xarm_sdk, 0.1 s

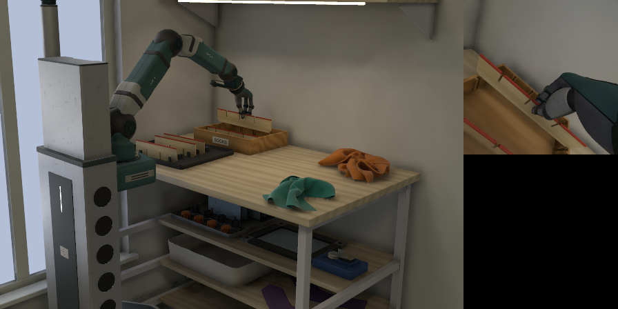R 760 101 120, 10 7 -99, 99 5 11, 0, tips 15 41 124, 21 55 126, 5 55 125. Base. Camera -1056 -1579 587, 70 67 -25, 70 -72 1
arm.set_servo_cartesian([759.9, 101.2, 119.9, 173.8, -3.4, 93.1])
arm.set_gripper_position(0)
arm.move_thumb(15.0, 40.6, 124.5)
arm.move_index(20.9, 54.9, 125.8)
arm.move_middle(4.5, 54.8, 125.0)
base.move(0.0, 0.0, 0.0)

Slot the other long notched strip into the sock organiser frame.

arm.set_servo_cartesian([758.7, 96.4, 117.7, 171.3, -3.3, 93.2])
arm.move_thumb(16.7, 53.1, 120.6)
arm.move_index(20.8, 47.7, 123.3)
arm.move_middle(4.6, 50.2, 122.9)
